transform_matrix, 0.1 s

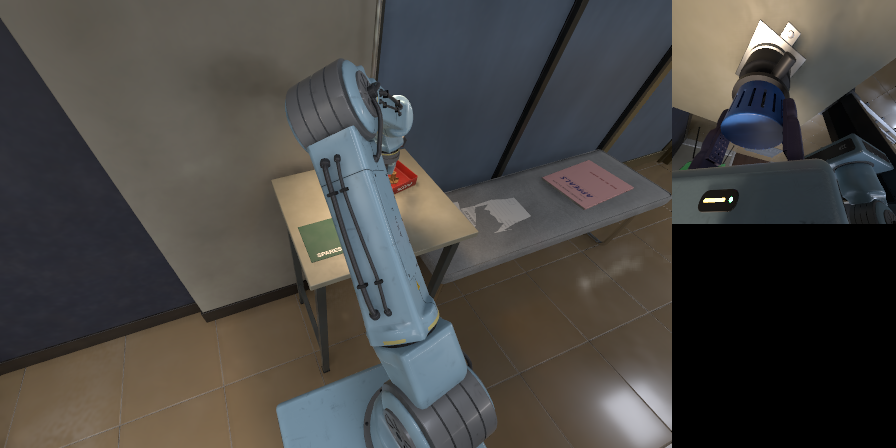R 567 -173 126, 0 0 -100, -65 -76 0, 56. Base. Camera 14 157 680, 63 -23 -75, -35 -94 0
matrix: 0.764 -0.645 0.002 0.567 -0.645 -0.764 -0.003 -0.173 0.004 0.001 -1.000 0.126; gripper: 0.056
base: 0.000 0.000 0.000

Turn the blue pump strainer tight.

matrix: 0.747 -0.665 0.002 0.566 -0.665 -0.747 -0.004 -0.171 0.004 0.002 -1.000 0.125; gripper: 0.072
